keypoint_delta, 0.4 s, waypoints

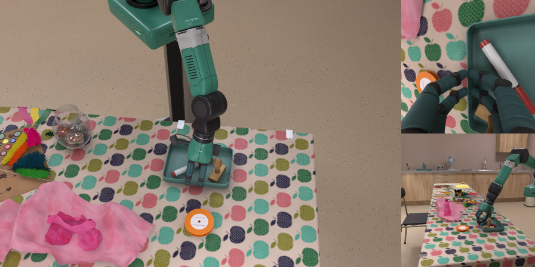R -27 1070 708, -17 93 -32, 12 34 93, 0, tips 18 -7 147, 18 7 145, -18 9 146, -18 -7 146. Camera 1099, -1 77 64, 100 1 0

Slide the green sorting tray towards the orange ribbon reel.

R525500487500499500500500500t500507497i500495498m500491497r500507497
